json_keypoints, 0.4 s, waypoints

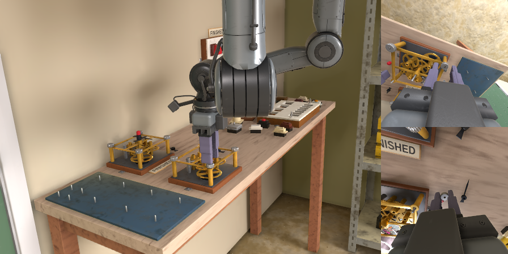R 367 -125 33, 1 0 -100, 39 -92 0, 19. L 231 68 92, 0 0 -100, -18 98 0, 32. Base. Camera -260 836 455, 55 -78 -30, -82 -56 -6
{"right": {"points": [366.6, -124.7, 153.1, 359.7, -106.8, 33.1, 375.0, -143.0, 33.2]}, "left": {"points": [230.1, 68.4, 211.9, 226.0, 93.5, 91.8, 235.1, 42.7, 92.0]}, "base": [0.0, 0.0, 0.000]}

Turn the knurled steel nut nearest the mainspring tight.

{"right": {"points": [362.4, -110.8, 185.5, 353.3, -107.5, 65.5, 372.2, -114.5, 65.5]}, "left": {"points": [230.2, 68.4, 212.0, 226.2, 93.6, 91.9, 235.2, 42.8, 92.1]}}
